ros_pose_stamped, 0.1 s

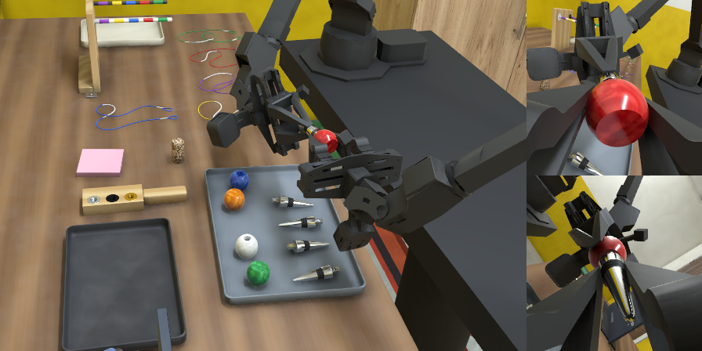R 354 15 176, -18 96 19, 30 -13 95, 17. L 342 51 176, 7 -99 -8, -100 -7 -1, 30. Camera 699 801 694, -27 -77 -58, -95 30 6
right_pose: {position: {x: 0.3543, y: 0.0146, z: 0.1759}, orientation: {x: -0.026, y: -0.636, z: -0.751, w: 0.174}}
right_gripper: {position: 0.0173}
left_pose: {position: {x: 0.3418, y: 0.0512, z: 0.1756}, orientation: {x: 0.535, y: -0.503, z: 0.500, w: 0.460}}
left_gripper: {position: 0.0302}

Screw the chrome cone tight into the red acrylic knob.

right_pose: {position: {x: 0.3540, y: 0.0146, z: 0.1754}, orientation: {x: -0.161, y: -0.617, z: -0.695, w: 0.331}}
right_gripper: {position: 0.0129}
left_pose: {position: {x: 0.3444, y: 0.0513, z: 0.1754}, orientation: {x: 0.420, y: -0.603, z: 0.588, w: 0.339}}
left_gripper: {position: 0.0259}
